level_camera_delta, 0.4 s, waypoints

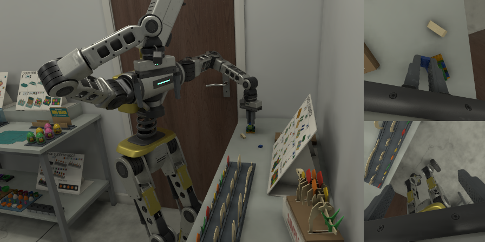R -91 232 847, 0 100 0, -90 0 -44, 110. L 310 571 1455, 0 100 0, -61 0 79, 15. Base. Camera 651, -3 34 94, 100 10 0

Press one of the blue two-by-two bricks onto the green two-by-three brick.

R500500500 L517498572500444500485 B500500500
